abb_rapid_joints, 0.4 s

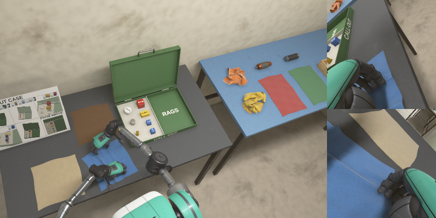R joints 81 8 -59 29 -84 80 100, 632 -58 16, 0 3 -100, -4 100 3, 51, tips 15 14 124, 21 80 126, 4 80 125, -12 80 122, -27 82 109. L joints 74 28 -78 97 85 -57 -25, 442 -68 16, 0 -3 -100, -4 100 -3, 50, tips 14 -14 124, 21 -79 126, 4 -80 125, -12 -80 122, -28 -82 110. Torso joints 238. Base. Camera -84 180 1637, 40 -37 -83, -53 -84 12
T_ROB_R: MoveAbsJ [80.6,8.2,-59.5,28.9,-84.1,79.6,100.1], vmax, fine, tool0;
T_ROB_R: g_MoveTo 50.6;
T_ROB_R: Set_thumb [14.9,14.1,124.2];
T_ROB_R: Set_index [21.1,79.6,125.7];
T_ROB_R: Set_middle [3.9,79.9,125.4];
T_ROB_R: Set_ring [-12.3,79.8,121.6];
T_ROB_R: Set_little [-27.5,81.6,109.4];
T_ROB_L: MoveAbsJ [74.1,28.1,-78.5,97.3,85.4,-56.8,-25.4], vmax, fine, tool0;
T_ROB_L: g_MoveTo 50.5;
T_ROB_L: Set_thumb [14.3,-14.1,124.5];
T_ROB_L: Set_index [20.7,-79.3,125.7];
T_ROB_L: Set_middle [4.2,-79.8,125.4];
T_ROB_L: Set_ring [-12.3,-80.4,121.6];
T_ROB_L: Set_little [-27.5,-82.1,109.6];
Set_torso [237.6];
Set_base [0.0,0.0,0.0];

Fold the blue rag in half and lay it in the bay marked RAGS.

T_ROB_R: MoveAbsJ [80.5,8.1,-59.3,27.9,-83.8,79.7,99.2], vmax, fine, tool0;
T_ROB_R: g_MoveTo 36.4;
T_ROB_R: Set_thumb [15.8,26.2,123.2];
T_ROB_R: Set_index [21.1,72.9,124.7];
T_ROB_R: Set_middle [3.9,76.4,124.4];
T_ROB_R: Set_ring [-12.3,73.8,121.6];
T_ROB_R: Set_little [-27.5,75.6,109.4];
T_ROB_L: MoveAbsJ [73.7,28.6,-78.4,97.3,85.7,-56.5,-26.1], vmax, fine, tool0;
T_ROB_L: g_MoveTo 36.4;
T_ROB_L: Set_thumb [15.5,-26.1,123.3];
T_ROB_L: Set_index [20.7,-72.9,124.7];
T_ROB_L: Set_middle [4.2,-76.4,124.4];
T_ROB_L: Set_ring [-12.3,-73.4,121.6];
T_ROB_L: Set_little [-27.5,-76.1,109.6];
